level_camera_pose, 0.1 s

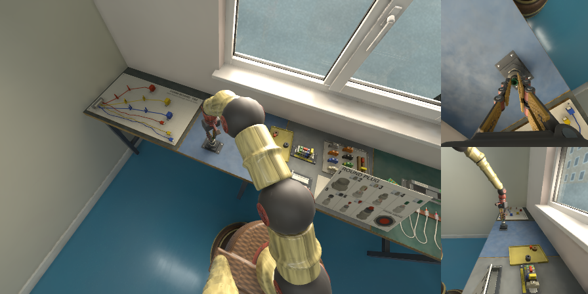R -48 937 559, 0 100 0, -86 0 -51, 16. Camera 1050, 0 89 46, 100 0 0
R488734390500600500414500449016

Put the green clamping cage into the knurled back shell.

R488734390500600500414500449025
